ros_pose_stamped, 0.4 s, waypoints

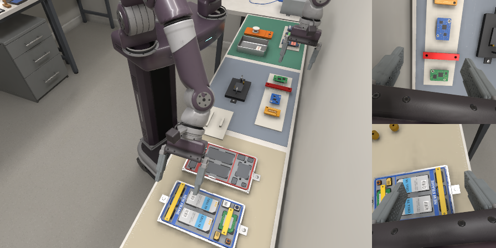R 505 -418 968, 29 -61 -74, -91 -42 -1, 94. L 456 219 1013, 9 -24 -97, -95 -31 -2, 94. Camera 756 -625 1550, -49 46 -74, 69 73 0
right_pose: {position: {x: 0.5051, y: -0.4182, z: 0.9680}, orientation: {x: 0.786, y: -0.503, z: 0.305, w: 0.191}}
right_gripper: {position: 0.0940}
left_pose: {position: {x: 0.4561, y: 0.2193, z: 1.0127}, orientation: {x: 0.801, y: -0.585, z: 0.109, w: 0.069}}
left_gripper: {position: 0.0940}

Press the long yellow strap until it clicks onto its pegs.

right_pose: {position: {x: 0.4483, y: -0.3914, z: 0.9893}, orientation: {x: 0.784, y: -0.507, z: 0.300, w: 0.194}}
left_pose: {position: {x: 0.4570, y: 0.2193, z: 1.0122}, orientation: {x: 0.801, y: -0.585, z: 0.109, w: 0.069}}
